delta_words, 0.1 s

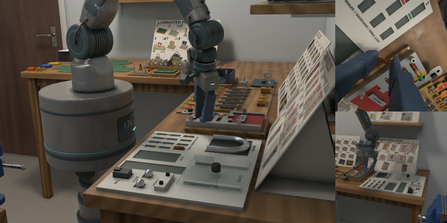R 92 354 1143, -5 98 17, -34 -18 92, 26. Base. Camera 423, -1 29 96, 100 3 0

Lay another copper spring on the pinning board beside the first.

R left 30 near 38 tipnear 1 ccw 21 close 6 B500500500
